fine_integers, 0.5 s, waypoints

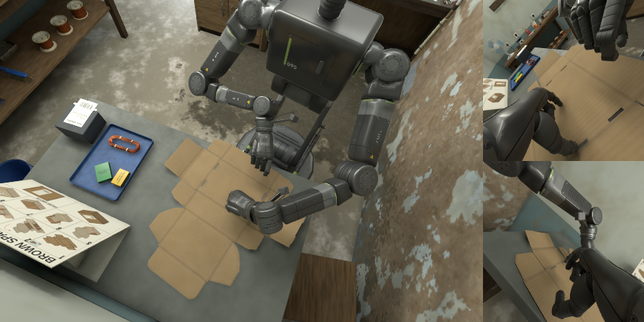R 364 45 53, 36 19 -91, 80 44 41, 28, tips 16 17 107, 16 77 108, 6 44 74, -10 40 66, -22 39 60. L 520 40 16, 2 -2 -100, 18 98 -1, 54, tips 12 0 124, 13 -92 125, 6 -46 63, -10 -43 56, -22 -42 51. Base. Camera 724 132 900, -37 -19 -91, -53 85 4
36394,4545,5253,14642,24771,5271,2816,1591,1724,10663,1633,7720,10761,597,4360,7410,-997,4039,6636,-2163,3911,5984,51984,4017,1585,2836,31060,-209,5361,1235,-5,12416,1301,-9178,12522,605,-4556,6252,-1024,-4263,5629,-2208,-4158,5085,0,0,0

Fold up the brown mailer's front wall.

35581,509,4696,14659,24775,5256,2784,1537,1796,10579,1630,7736,10730,599,4362,7419,-998,4040,6641,-2111,3924,5932,51560,4343,-418,2937,31263,16,3902,1573,-1293,12519,1551,-8305,12637,607,-4558,6243,-1037,-4279,5618,-2160,-4158,5120,22,5,-1
